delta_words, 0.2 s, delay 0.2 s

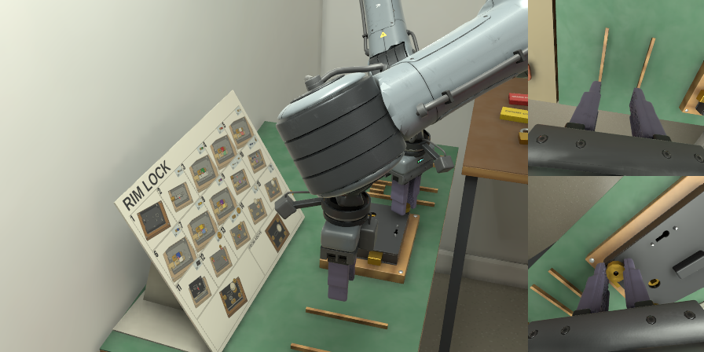R 259 761 1146, 0 100 0, -73 0 -68, 23. L 107 696 836, 0 100 0, 31 0 95, 40. Base. Camera 826, -1 52 86, 100 2 0

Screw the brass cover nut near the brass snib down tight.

R right 0 cw 54 close 23 L right 0 B500500500
